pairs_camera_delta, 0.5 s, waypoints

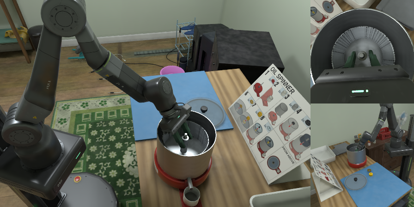R 112 136 856, 45 82 34, -59 56 -58, 40. Base. Camera 1688, -1 -72 -70

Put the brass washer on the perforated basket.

position x=-7 y=-62 z=-53 rotation rx=+0.1 ry=+0.0 rz=+0.0 grip=+22 | base forward=+0 left=+0 turn_left=+0.0
